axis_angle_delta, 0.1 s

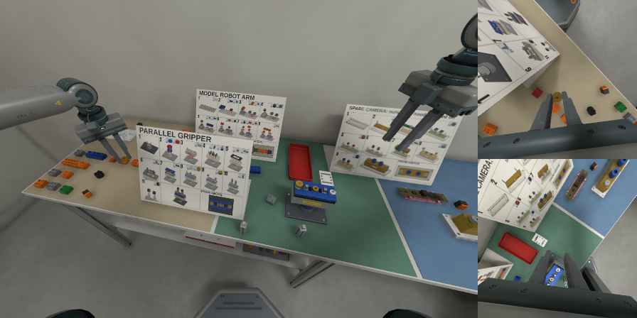R 499 -439 307, 0 0 -100, -97 -23 0, 34. L 599 453 141, 1 0 -100, -66 76 0, 24. Base. Head 0 46. Camera 135 0 613, 69 0 -72, 0 -100 0

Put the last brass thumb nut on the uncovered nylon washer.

right position: 0.0 0.0 0.0; rotation: 0.36 -0.74 0.57 0.1
left position: -0.4 -2.1 8.4; rotation: 0.02 0.90 -0.44 0.6; gripper: 1.8
base: 0.0 0.0 0.0
